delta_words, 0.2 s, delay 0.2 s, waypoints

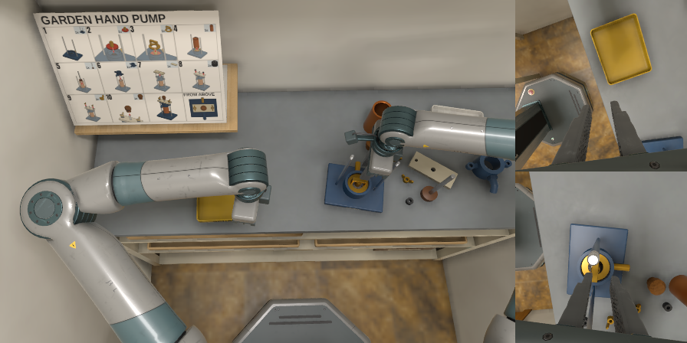R 291 985 373, 0 100 1, 21 -1 98, 28. L -20 906 242, 0 100 0, 16 0 99, 31. Base. Camera 1916, 0 94 35, 100 0 0

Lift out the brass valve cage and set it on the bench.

R left 4 down 4 near 12 ccw 2 L right 1 tipaway 0 B500500500
